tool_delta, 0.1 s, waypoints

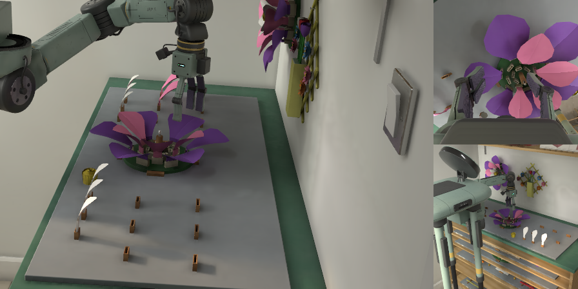R -29 563 1546, 0 100 0, -41 0 -91, 82. Base. Camera 695, 3 39 92, 100 -8 0

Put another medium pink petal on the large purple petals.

R449421501500498486500 B500500500
